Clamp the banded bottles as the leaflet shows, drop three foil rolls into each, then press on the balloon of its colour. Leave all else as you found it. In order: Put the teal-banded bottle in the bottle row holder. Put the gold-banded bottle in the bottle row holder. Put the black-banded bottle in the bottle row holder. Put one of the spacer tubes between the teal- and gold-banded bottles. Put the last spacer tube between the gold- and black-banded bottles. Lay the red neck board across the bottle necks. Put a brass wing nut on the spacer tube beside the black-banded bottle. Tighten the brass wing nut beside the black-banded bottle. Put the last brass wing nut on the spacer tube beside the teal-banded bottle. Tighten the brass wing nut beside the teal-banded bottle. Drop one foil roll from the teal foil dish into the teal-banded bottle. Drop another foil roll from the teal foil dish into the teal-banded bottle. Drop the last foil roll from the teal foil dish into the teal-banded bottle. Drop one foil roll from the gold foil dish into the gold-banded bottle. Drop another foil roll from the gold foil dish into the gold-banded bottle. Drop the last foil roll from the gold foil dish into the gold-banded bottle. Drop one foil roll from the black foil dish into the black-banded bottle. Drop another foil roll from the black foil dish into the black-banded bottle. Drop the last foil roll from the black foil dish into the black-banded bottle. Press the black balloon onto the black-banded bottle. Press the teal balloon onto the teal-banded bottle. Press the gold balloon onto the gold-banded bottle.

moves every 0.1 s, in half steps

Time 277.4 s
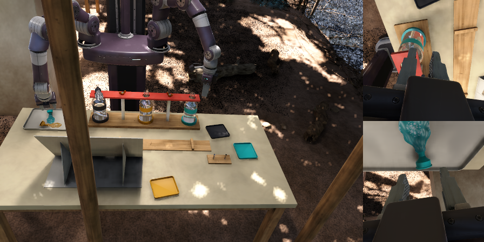C538 R345754571480586548408500461051e364635560 L555709571500600500475500403024e519601603

R490532527528498512500
R491536524525500511500
R491538521519500510500
R495534512510500506500
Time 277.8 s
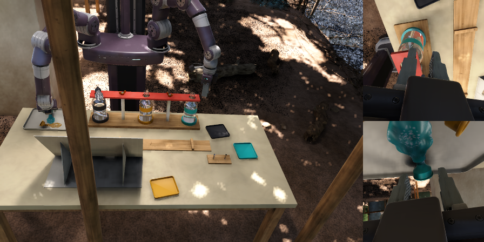C538 R343762575474575561408500461046e366650556 L555709571500600500475500403024e519601603

R499528505504498502500
R501516502
hold
hold
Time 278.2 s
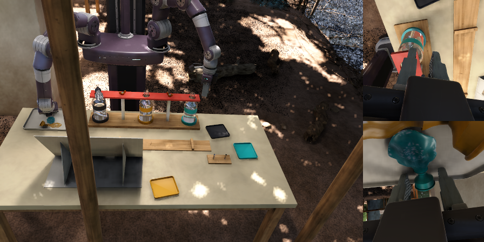C538 R343765575473574562408500461046e366655556 L555709571500600500475500403024e519601603

hold
hold
hold
R498498501
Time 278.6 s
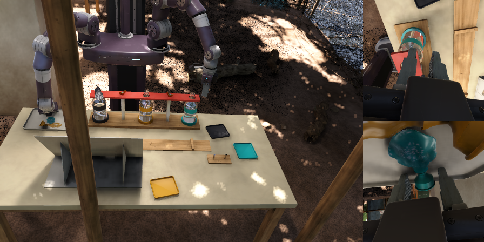C538 R343765575473574562408500461046e366655556 L555709571500600500475500403024e519601603

hold
hold
R500500500
hold
